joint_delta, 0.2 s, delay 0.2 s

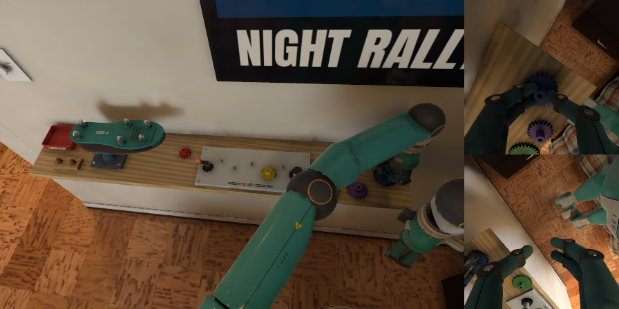R joints 133 77 -78 140 117 -82 -55, 313 -138 976, 1 4 -100, -83 55 1, 27, tips 0 -22 145, 12 22 147, -12 22 147. L joints 130 0 -90 34 -70 86 -96, 529 -183 885, 0 0 -100, -91 -42 1, 13, tips 0 15 145, 12 -15 146, -12 -15 146. Torso joints 390. Camera 124 134 1663, 51 13 -85, 6 -99 -11

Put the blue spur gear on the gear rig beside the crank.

R500500500499500500499501i500500500m500500500 L496499499500498497500487t500486494i500511496m500511496
